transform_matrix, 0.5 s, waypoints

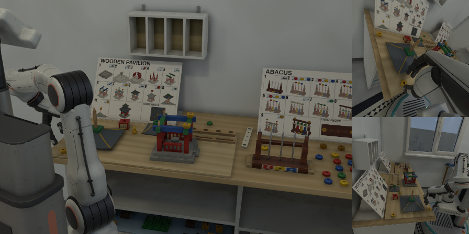R 330 384 71, 1 0 -100, 87 -50 1, 37, tips 21 37 177, 34 96 178, 9 96 178, -14 57 94, -30 56 84. Base. Camera -636 -694 751, 79 46 -39, 51 -86 1
matrix: 0.496 0.869 0.009 0.330 0.869 -0.496 -0.003 0.384 0.002 0.009 -1.000 0.071; gripper: 0.037; thumb: 0.021 0.037 0.177; index: 0.034 0.096 0.178; middle: 0.009 0.096 0.178; ring: -0.014 0.057 0.094; little: -0.030 0.056 0.084
base: 0.000 0.000 0.000

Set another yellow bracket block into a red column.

matrix: 0.495 0.869 -0.003 0.329 0.869 -0.495 -0.002 0.382 -0.003 -0.001 -1.000 0.038; thumb: 0.021 0.038 0.177; middle: 0.009 0.095 0.178; ring: -0.014 0.057 0.093; little: -0.031 0.056 0.084
